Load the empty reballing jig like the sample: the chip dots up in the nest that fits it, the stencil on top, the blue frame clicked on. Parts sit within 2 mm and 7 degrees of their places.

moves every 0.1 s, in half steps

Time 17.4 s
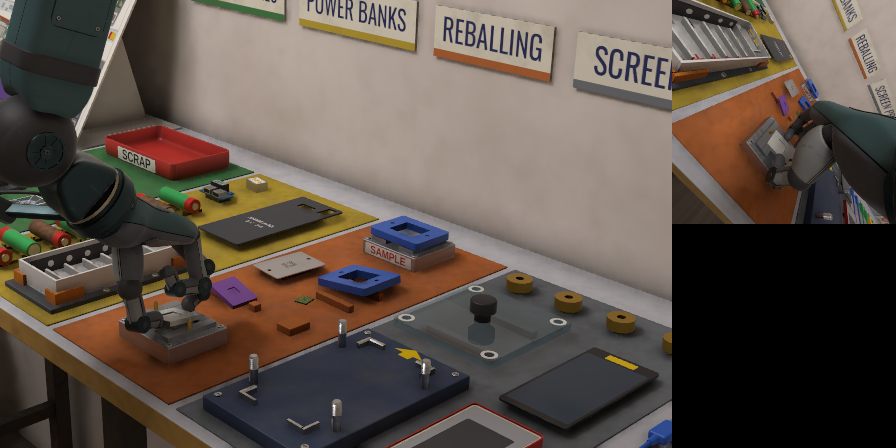C521 R466614490521597490563494578016t517525607i517567608m506544567e457478483

hold
hold
hold
Rt500500499i500498500
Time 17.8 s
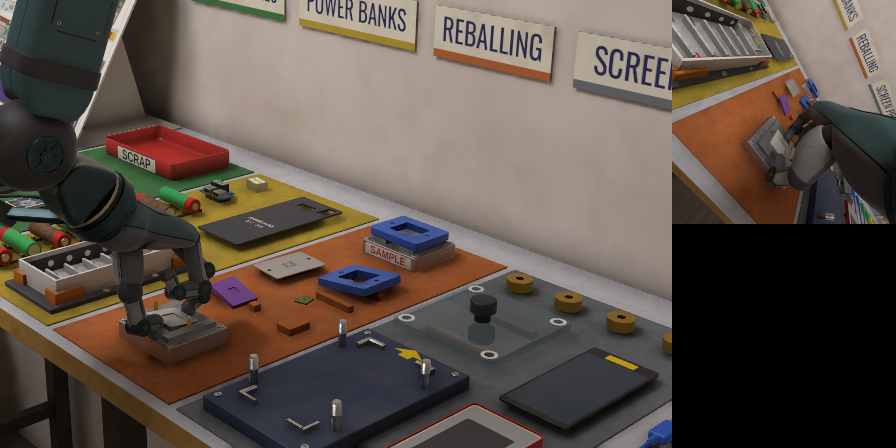C521 R466615490521597491563494578016t517525606i517567608m506544567e457479483

Rt500499500i500499500
Rt500498500i500502500
Rt499496501i499505500
Rt499492501i499510500m500500502
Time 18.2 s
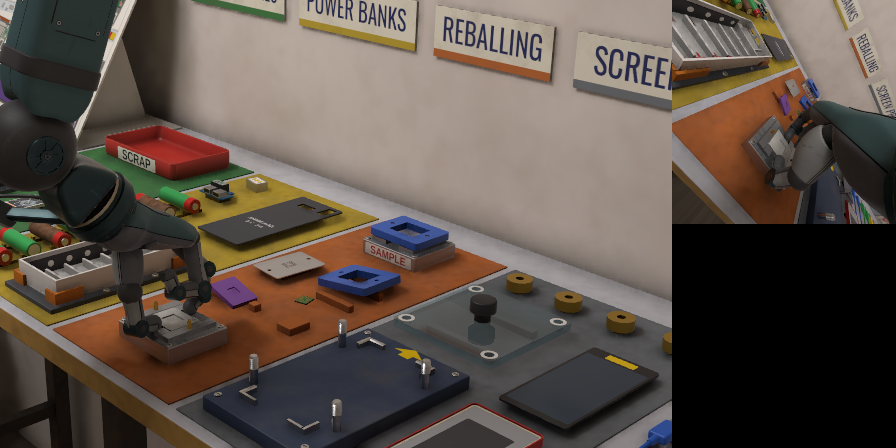C521 R466615490521597490563494578020t517523606i517570608m506544568e457479483

Rt498491500i499508499m500499504
Rt498492500i500504499m500499505
Rt497494500
R500498500m500500503
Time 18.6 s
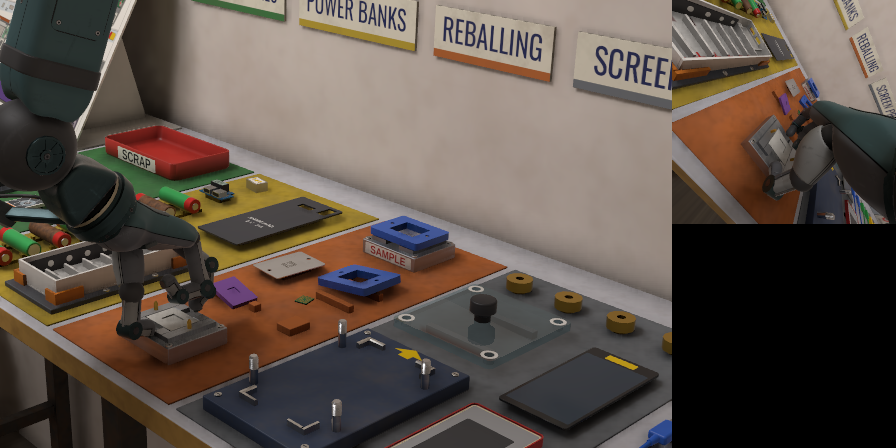C521 R466615490521597490563494578030t517514607i516576608m506543573e457479483

R500490500
R500480500t498499499
R500470500t500502499
R498472501t501504499
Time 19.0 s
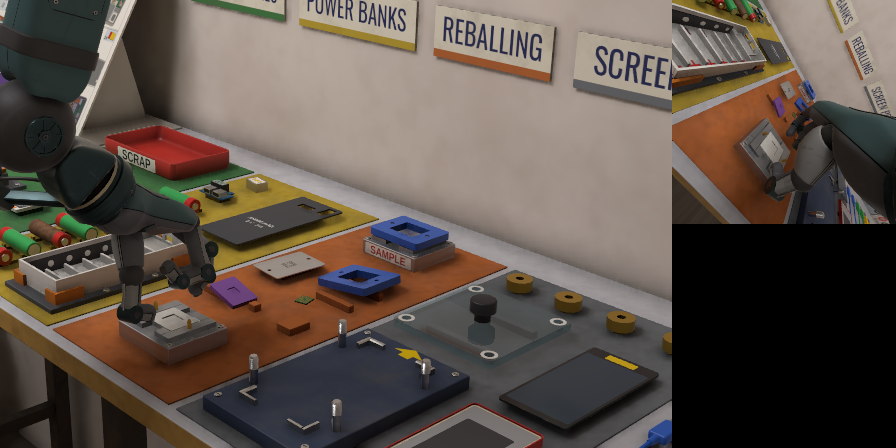C521 R466610490521597490563494578030t515515607i516576608m506543574e457475482

hold
hold
hold
hold
R518492516497502508500t500493508i499510512
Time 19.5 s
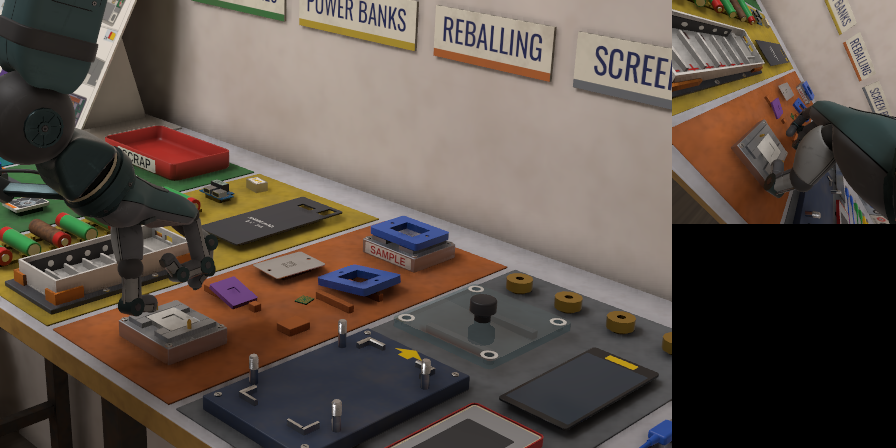C521 R466609490521597490563494578027t516518606i516576608m506543574e456473482

R538486535494506516500t500488515i499512517
R555486552493508523500t498486516
R565490560490510527500t502490510i500506506
R570496565489510529500t501497503
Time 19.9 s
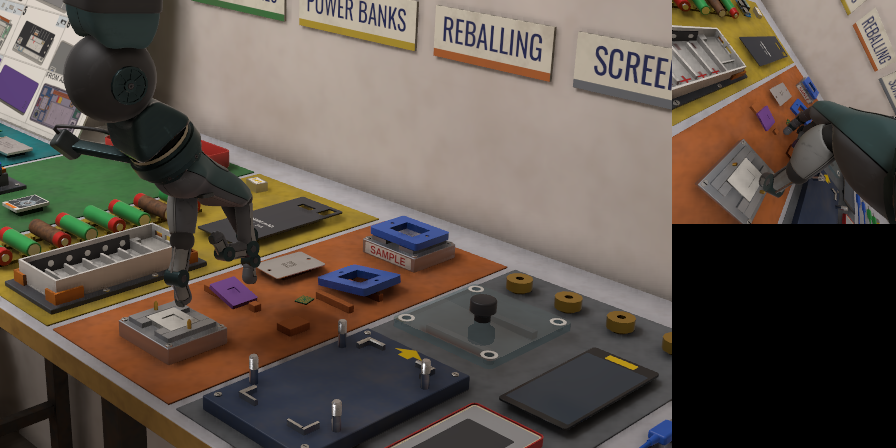C521 R477607500505599484567508574049t515503624i515590625m506543574e453464481

R567502564489510527500t501499501
R551510549490508522500t499499500
R533516533493506514500
R517512517497504508500
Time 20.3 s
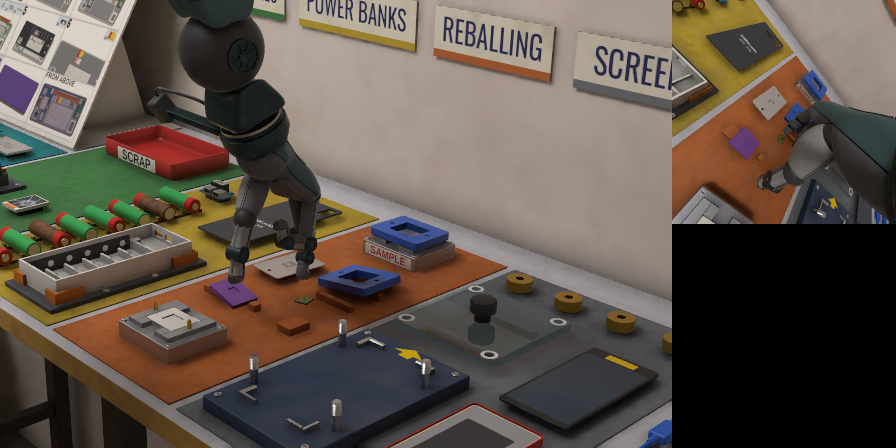C521 R488609511487597477568525569051t516502625i515592626m506543574e454467483

R504504505
hold
hold
R499510498
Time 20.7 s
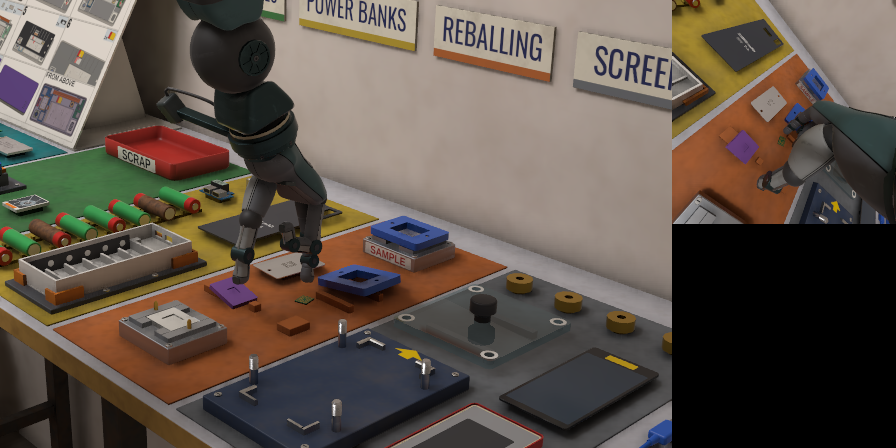C521 R488609512486596477569526568052t516501625i515592626m506543574e454468483

R501518497
R501518497
R499512498
R495506489
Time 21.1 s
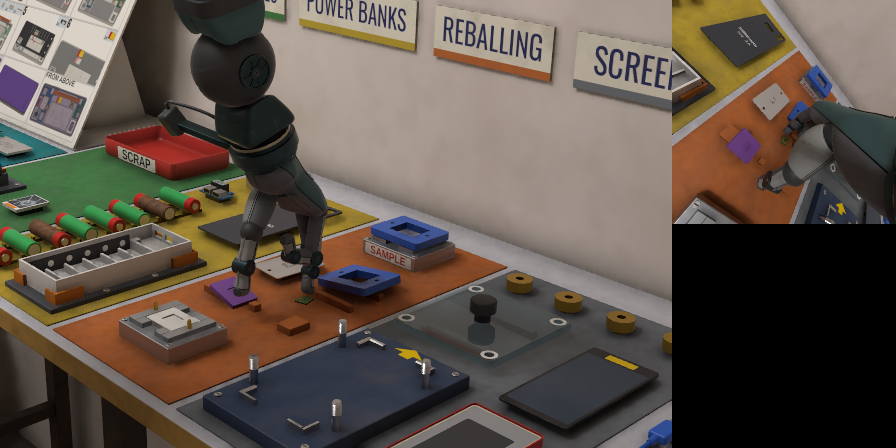C521 R489612511486596477569526568051t516501625i515591626m506543574e455471483

R490504478500502500500
R487504473
R489504472499504503500i500497500
R493504479i500496500
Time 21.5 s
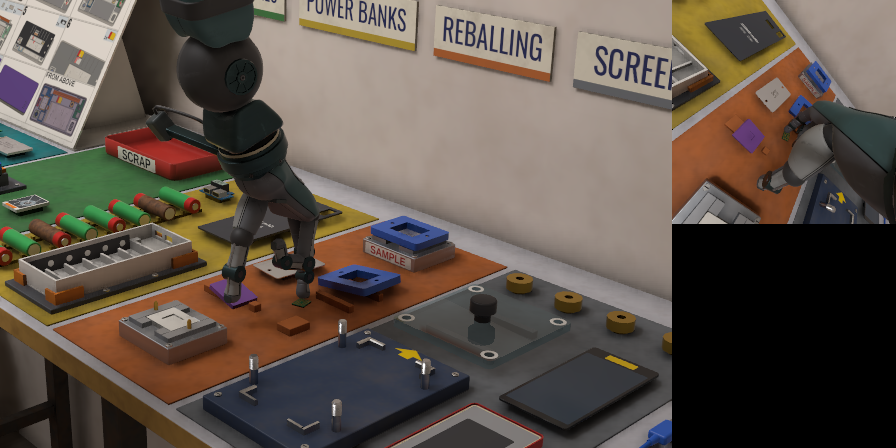C521 R486612507487597478570525567053t516501625i515595625m506543574e455470482

hold
Ri500495501
hold
R498502492i500495501
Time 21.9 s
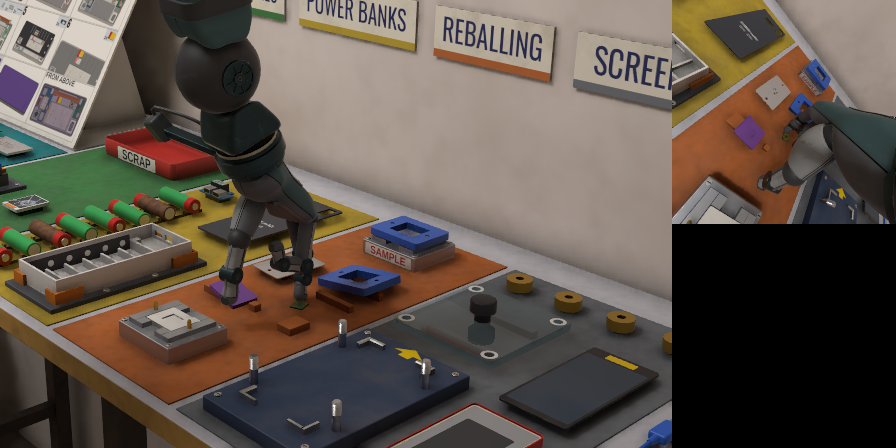C521 R486612507486597478570525566052t516501625i515594625m506543574e455470482

R497502484
R496502478498502501500i500495500
R494502474499504503500
R493502475499504503500
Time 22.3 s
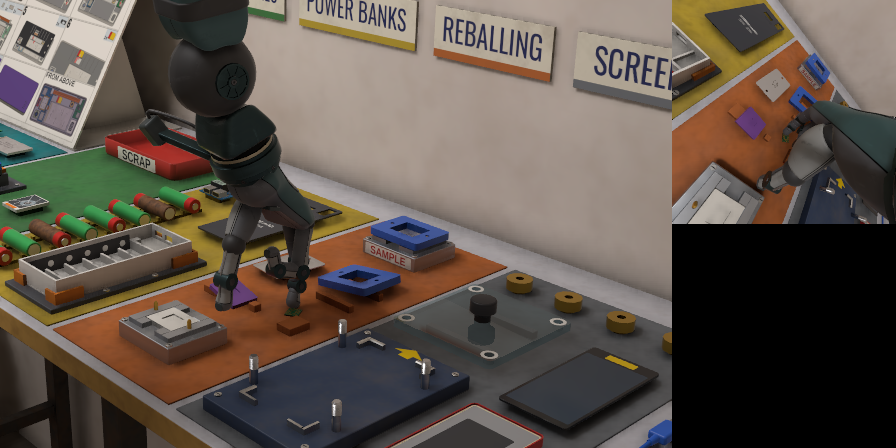C521 R485612502485596478572526565050t516501625i515589625m506543574e456469480

R489502476500504500500i500499500
R487500477i499500500
R491496486i500501500
R499490498i500502500
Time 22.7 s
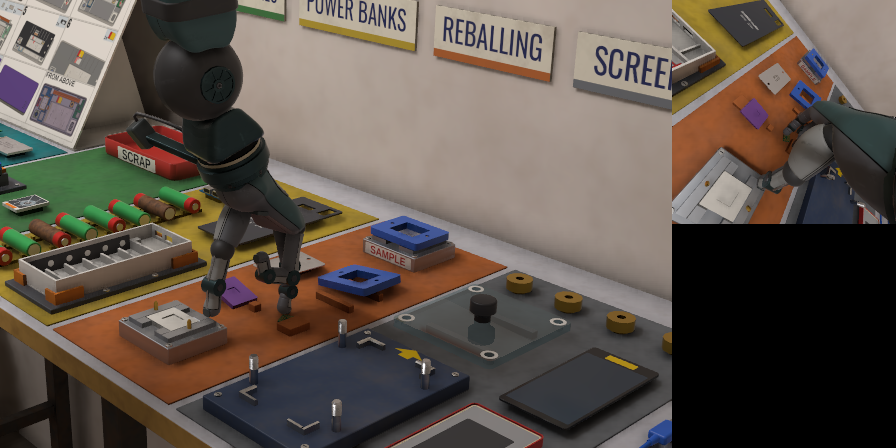C521 R483612499485597478573525564050t516501625i515590625m506543574e457468479

R502480504i500502500
R501476502i500502500
R500484500
hold
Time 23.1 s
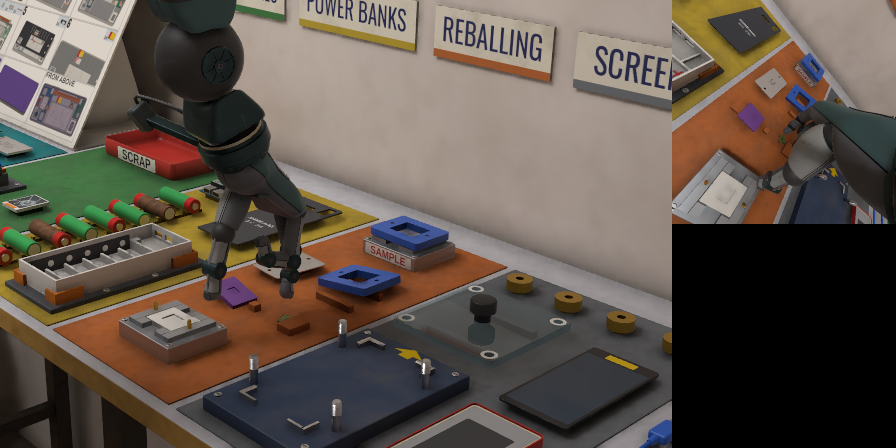C521 R483608500485597478573525564051t516501625i515592625m506543574e455464478

hold
hold
R504498498506512499500t500505497i500492491
R507496497514524496500t500509491i501488484
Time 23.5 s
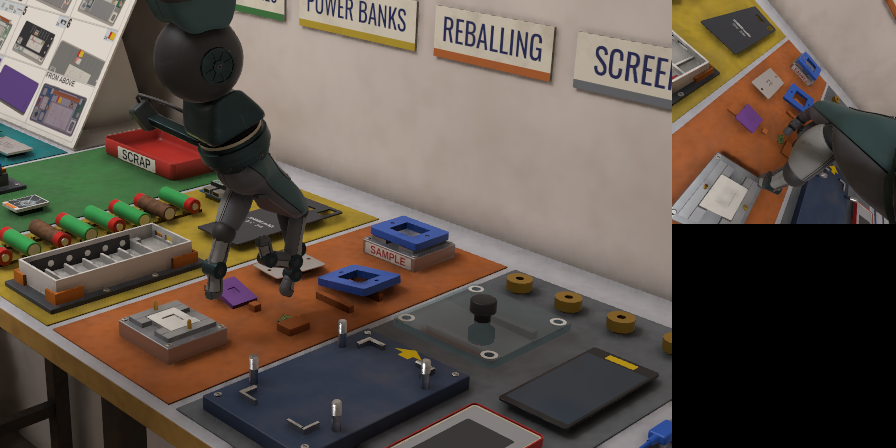C521 R484608500485597482577523560045t516505623i515585621m506543574e456464478

R510498498515528495500t500513483i501489484
R510500498516528497500t500509485i501491490
R509504496518528496500t500510491i501491497
R509504496518528496500t501509497i501495500
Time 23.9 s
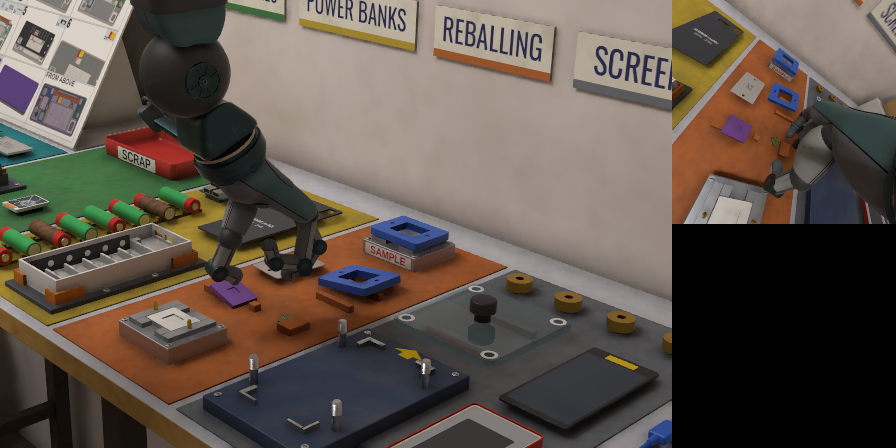C521 R486608500485599499588514545024t516519607i517572608m506543574e457465476

R509504496518528496500t500504499i500496500
R509506496520526495500t500502499
R509506496520526495500i500499500
R510506498521526497500t500502500
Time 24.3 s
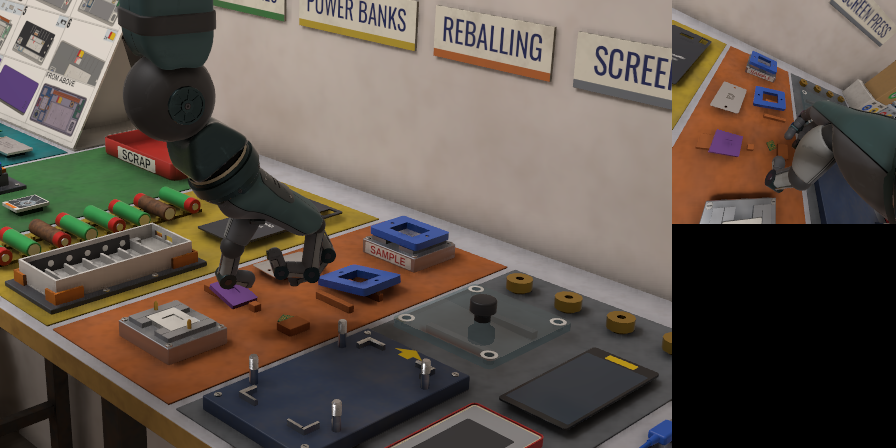C521 R488609500490598516596506527019t516522606i517570608m506543574e459468475

R509506496521526497500t501500500i500499500
R509508496521524497500t501502500i501496499m500500498
R507508497522524499500t500501500i500500499m500500501
R507510497522524499500t500501500i500501500m500500501
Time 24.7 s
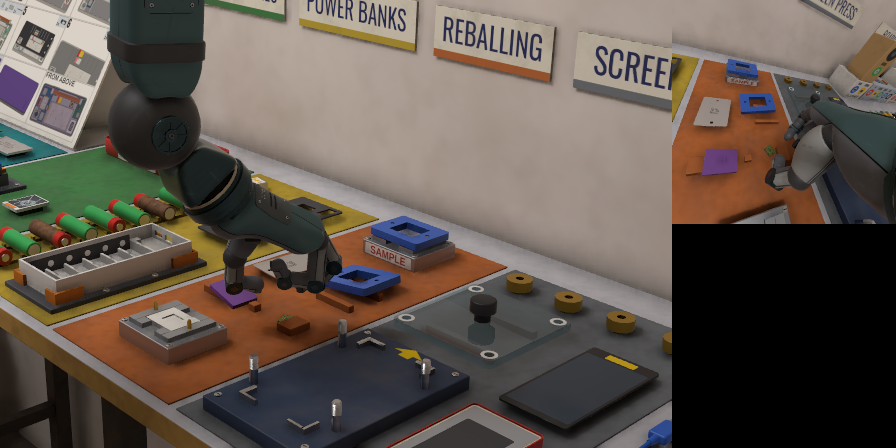C521 R490611500496594533600502509017t517524606i517568607m506543574e461473475

R509512496521522497500m500500501
R507514497521520497500
R504508498513512499500
hold
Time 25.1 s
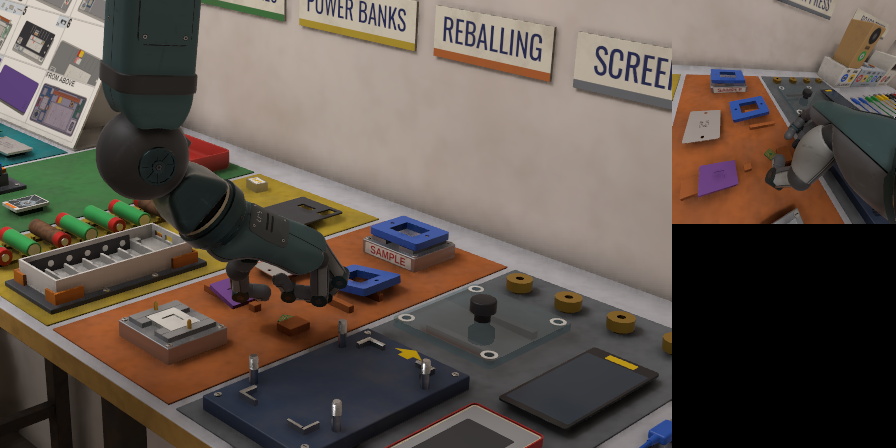C521 R492613500501590544600500497017t517524606i517569607m506543574e463479474

hold
R501524511494492501500t500502500i500499500
R499542522489486501500i500498499m500500499
R500534520493488499500t500503500i500497500m500500499
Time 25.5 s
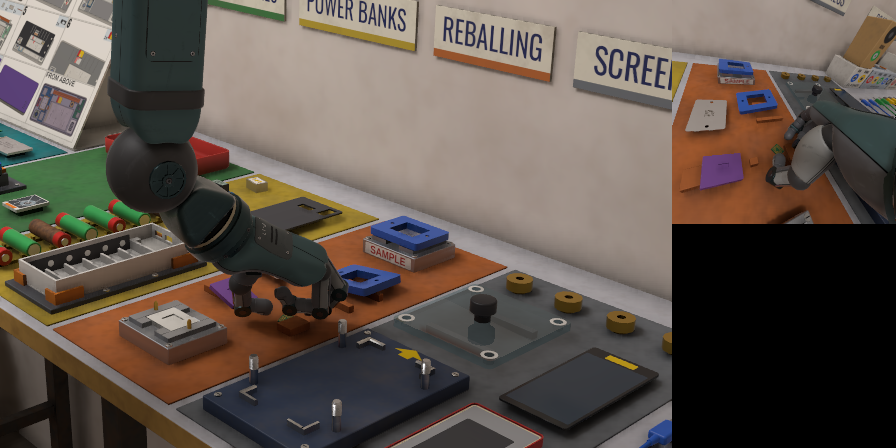C521 R491619503498592540600500504015t517526606i517568607m506543574e462483476

R501520506t500501500i500498500
Rt500501500m500500501
Rt500501500i500499500m500501500
Rt499502499i500497499m500500497
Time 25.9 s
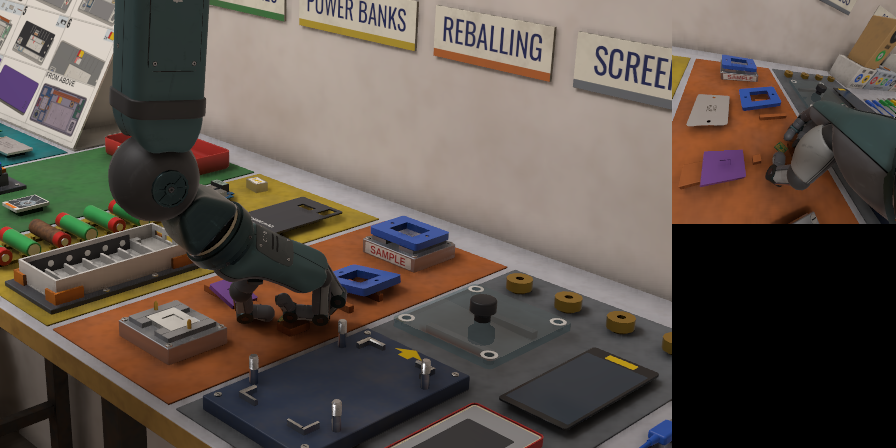C521 R491620503498592539600500505013t518527606i517567607m506544574e462485477

R500502500t499503499
Ri501497499m500500497
Rt500503500m500500497
Ri500498500m500500497
Rt500502500i500498500m500500497
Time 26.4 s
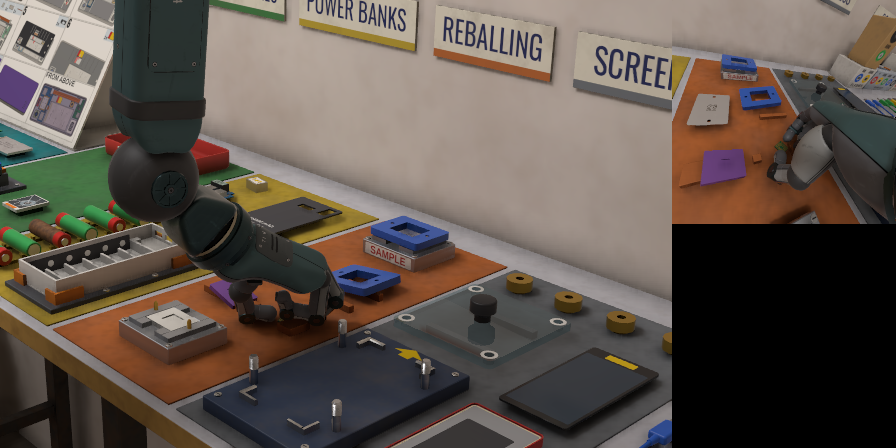C521 R491620503498592539600500505008t518530605i518563606m506544569e462485477

Rt500502500i500498500m500500497
Rt500502500i500498500m500500497
Rt500502500i500498500m500501498
R500496500t500502500i500498500
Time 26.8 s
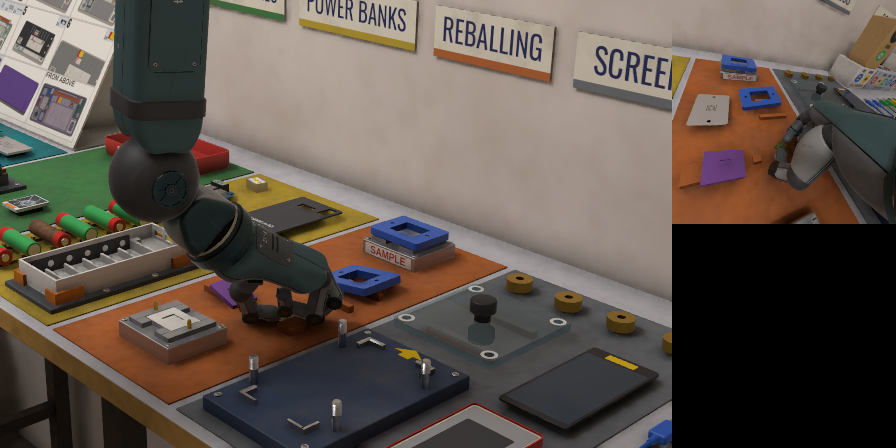C521 R491620503498592540600500504005t518532605i518561607m506544565e462485477

R500488500t500502500i500498500
R499474498t500502500i500497500
R499466498t500502500
R500476500t500502500i500498500
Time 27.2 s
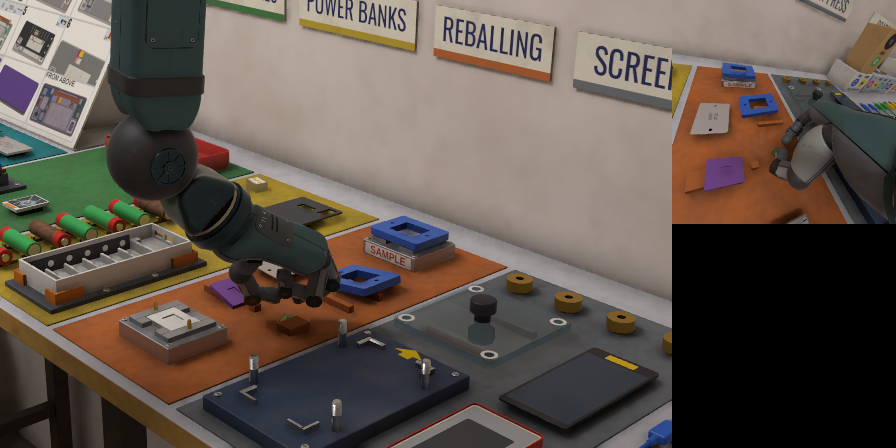C521 R491614503499592540600500504002t518535605i518558607m506545565e462480476

Rt499503501i500496501m500499510
hold
R500500500t500503501i501496501m500500507
Ri500495500
